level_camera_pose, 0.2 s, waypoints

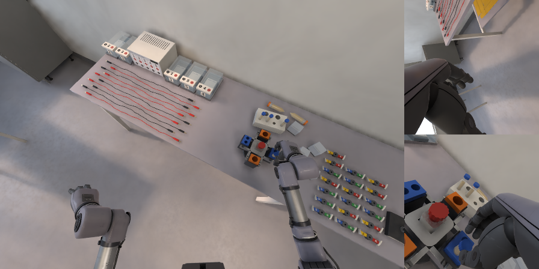R 371 757 197, 0 100 1, 22 -1 97, 27, tips 15 26 124, 22 68 125, 5 68 125, -11 40 64, -27 38 57. L -449 655 -41, -68 63 -36, 24 -27 -93, 96, tips 15 12 123, 26 -105 124, 5 -106 125, -16 -106 122, -40 -102 103. Base. Camera 916, 0 93 36, 100 0 0
R593689299500600501522499597027t500500500i500500500m500500500r500500500l500500500 L388664240432563464524473407096t500500500i500500500m500500500r500500500l500500500 B500500500

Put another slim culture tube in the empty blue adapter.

R594685310500600501522499597030t500498500i500502500m500502500r500500502l500499502 L388664240432564464524473407096
